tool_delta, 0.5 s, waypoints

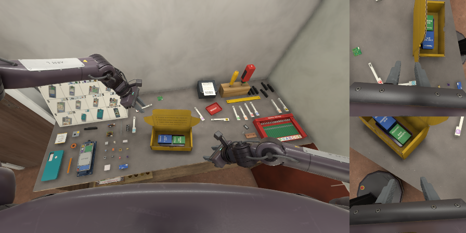R 166 651 211, -32 89 31, 70 0 72, 54. L -164 583 424, 42 91 -4, -9 0 -100, 29. Base. Head 0 57. Camera 1580, 0 84 54, 100 0 0

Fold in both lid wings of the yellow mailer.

R574552506518498463474 L492532509502500495500 E501500
